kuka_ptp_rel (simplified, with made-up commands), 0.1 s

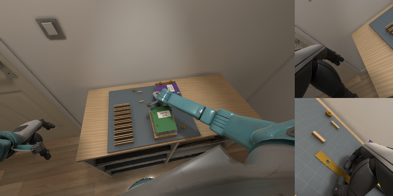R joints 30 29 -42 76 10 -54 52, 541 -276 12, 0 0 -100, 97 -23 0, 10, tips 18 30 106, 17 66 107, 6 43 75. L joints 15 32 -14 138 21 -102 33, 400 237 235, 0 0 -100, -100 0 0, 96, tips 15 12 123, 21 -106 124, 4 -106 125. Torso joints 372. Base. Head -23 50. Camera 118 -30 664, 59 -25 -77, -39 -92 0

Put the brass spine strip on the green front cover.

R: GRIP(7.6)
